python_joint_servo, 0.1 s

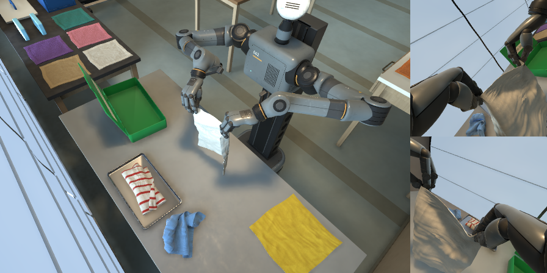R joints 60 59 -47 130 47 -69 77, 555 -7 292, 16 36 -92, 96 18 24, 0, tips 13 42 123, 24 48 124, 6 51 126, -13 48 121. L joints 52 102 -39 136 74 -35 41, 552 177 333, 33 -21 -92, -81 45 -39, 0, tips 13 -43 123, 24 -48 124, 6 -51 126, -13 -48 120. Torso joints 632. Base. Camera 1023 589 1106, -40 -45 -80, -77 64 3
right.servo_j([1.048, 1.021, -0.828, 2.267, 0.813, -1.205, 1.347])
right.gripper.move(0.000)
right.move_thumb(0.013, 0.042, 0.123)
right.move_index(0.024, 0.048, 0.124)
right.move_middle(0.006, 0.051, 0.126)
right.move_ring(-0.013, 0.048, 0.121)
left.servo_j([0.916, 1.773, -0.682, 2.371, 1.300, -0.614, 0.717])
left.gripper.move(0.000)
left.move_thumb(0.013, -0.043, 0.123)
left.move_index(0.024, -0.048, 0.124)
left.move_middle(0.006, -0.051, 0.126)
left.move_ring(-0.013, -0.048, 0.120)
torso.move(0.632)
base.move(0.000, 0.000, 0.000)

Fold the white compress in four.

right.servo_j([1.136, 0.977, -0.893, 2.253, 0.740, -1.347, 1.388])
right.move_thumb(0.022, 0.077, 0.103)
right.move_index(0.022, 0.027, 0.113)
right.move_middle(0.006, 0.036, 0.118)
left.servo_j([0.905, 1.735, -0.693, 2.387, 1.106, -0.737, 0.931])
left.move_thumb(0.022, -0.079, 0.103)
left.move_index(0.022, -0.025, 0.112)
left.move_middle(0.006, -0.036, 0.118)
left.move_ring(-0.012, -0.049, 0.120)
